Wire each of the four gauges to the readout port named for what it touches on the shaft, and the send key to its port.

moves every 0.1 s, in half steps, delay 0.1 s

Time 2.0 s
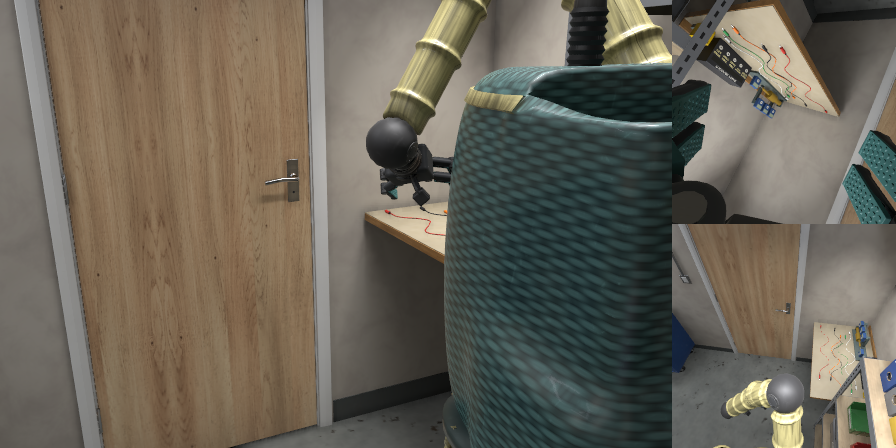C516 R543566545536547581407521529112e588441525

hold
B501500502
B503500508
B506500517
B508500525
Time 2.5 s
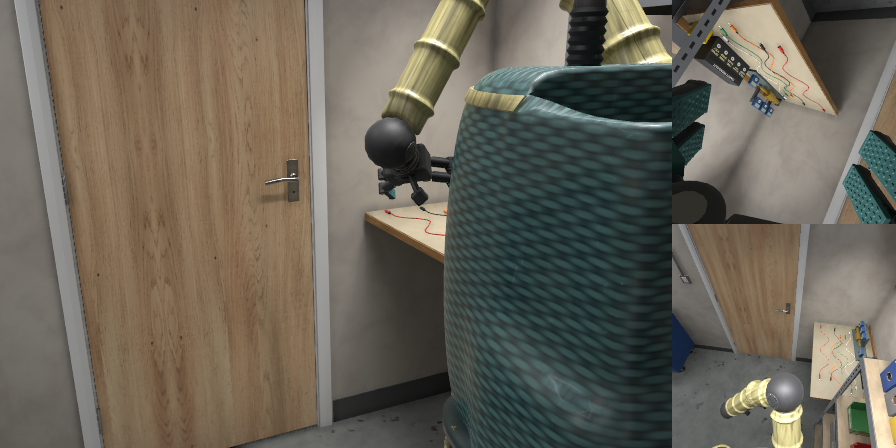C516 R541566546534547581406520528112e587441526

R496500501 B511500533
B514501540
B517501548
R498502500 B519501554
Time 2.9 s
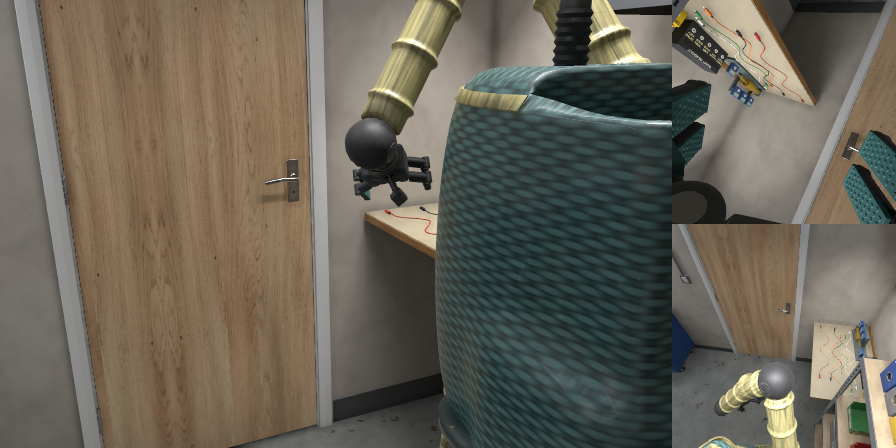C516 R529566545527547584404520519112e576441530

B521501559
B523501565
B525502570
R498500500 B526502575
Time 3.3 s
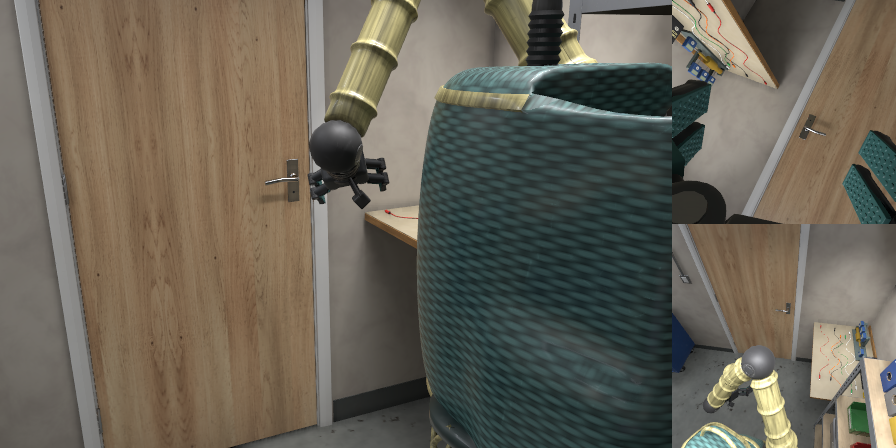C516 R502566542509547588402521499112e555441536

B527502576
B528502579
B529502581
R499500498 B529502582
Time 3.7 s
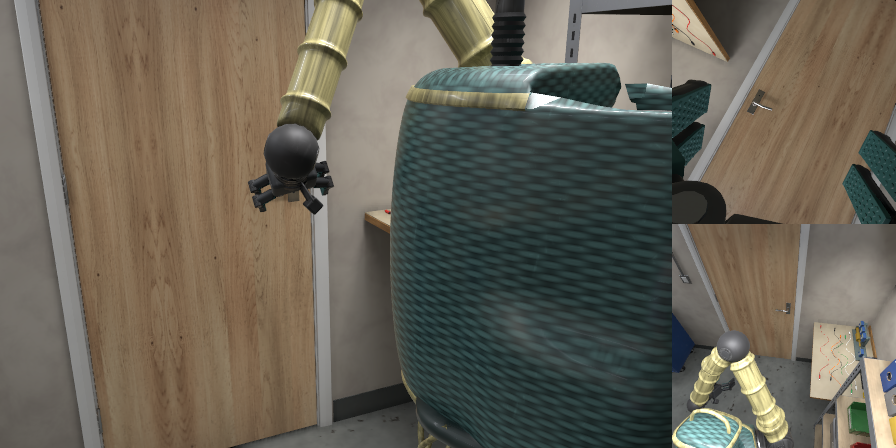C516 R477566532491547588404521479112e526441538

B529502582
B529502581
B528502579
B527502577
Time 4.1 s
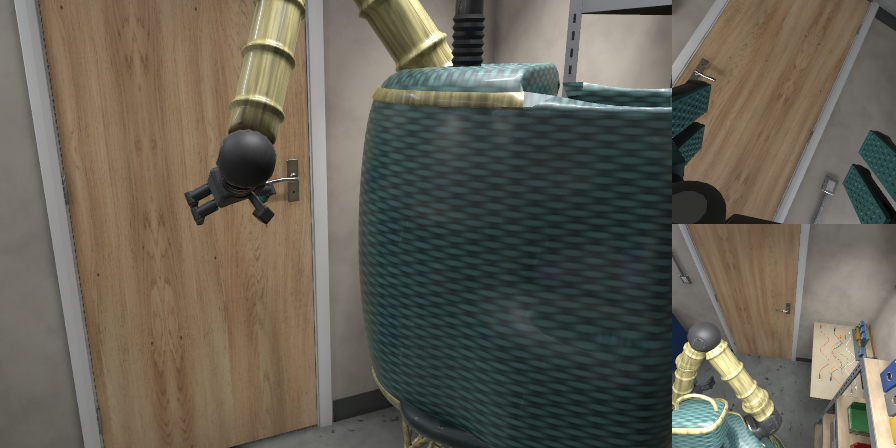C516 R446566512467547582414521454112e495441532

B526502574
B525502569
B523502564
B521502558
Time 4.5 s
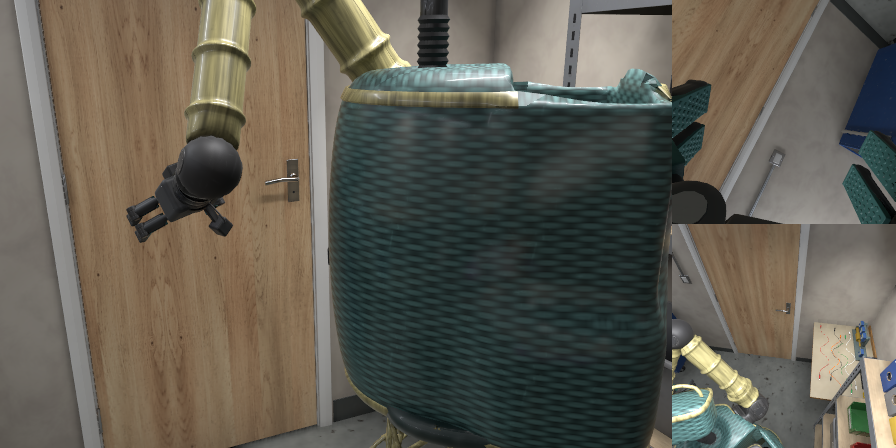C516 R427566490450547573426521436112e470441520

R501498501 B518501552
B516501545
B514501539
R501500502 B511501531
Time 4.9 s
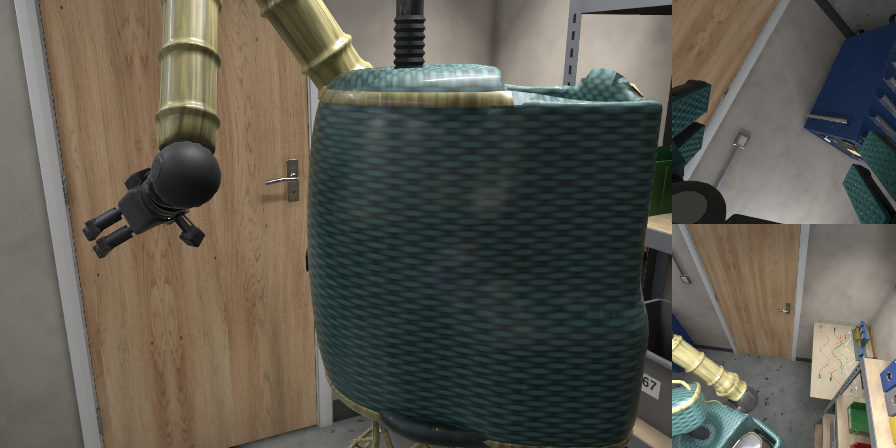C516 R416566473439547564437521425112e454441509

B508501523
B505501515
B502501507
hold
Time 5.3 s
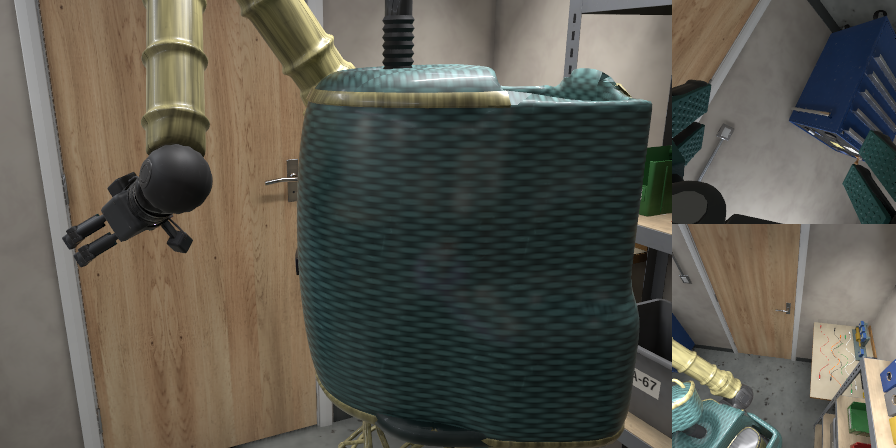C516 R413566466436547560441521422112e447441503

R501500502
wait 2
B500500500
R498500501
R493498504
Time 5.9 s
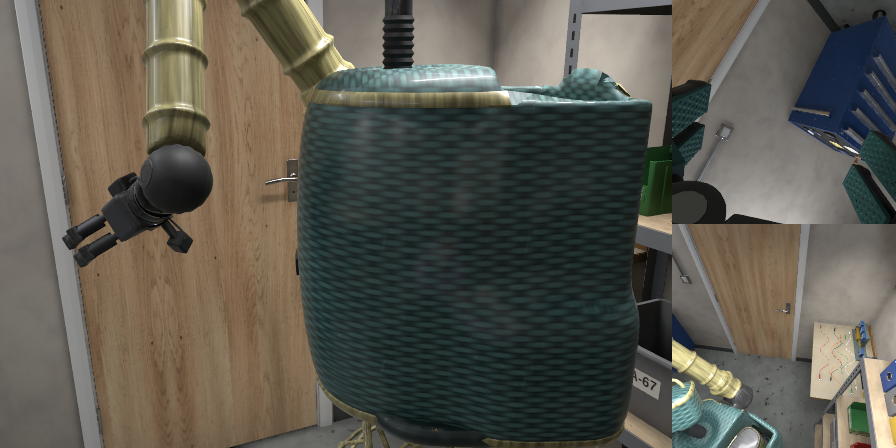C516 R413566466436547560442521421112e447441502

R484498513502500499500
R475496521503498498500e504496517
R465496527503498498500e506492520
R459494536505498497500e506492527
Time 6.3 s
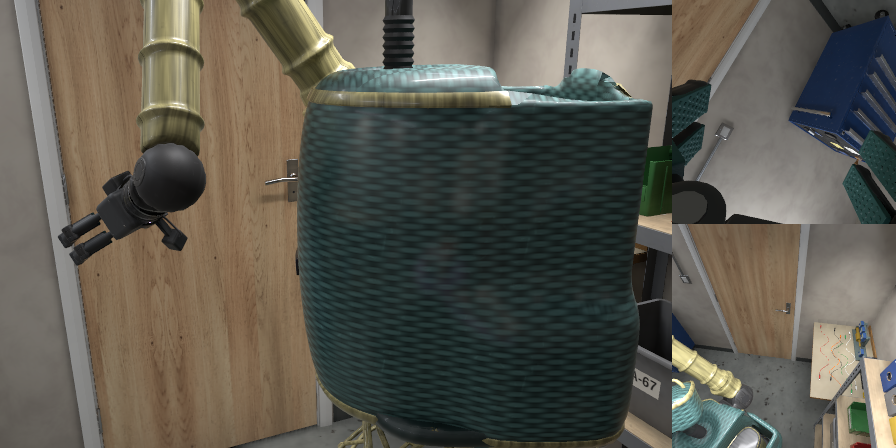C516 R410566469436547561442522421112e447440505

R451492546507496496500e506492534
R444490556507496496500e509492542
R440490566508496495500e509492547
R438488577510494493500e511492553
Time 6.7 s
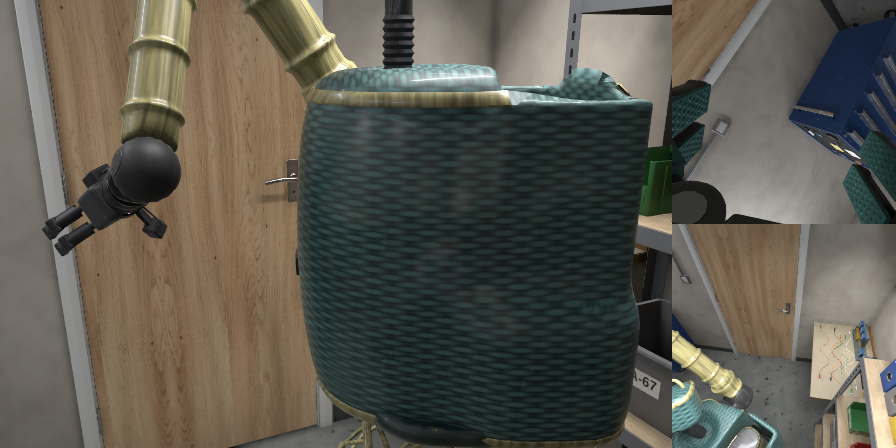C516 R400564477436546561444527421112e448439512

R435488586512494492500e511490557
R433488599512494492500e515492562
R435488612513494491500e518492567
R440490623516492487500e520494571
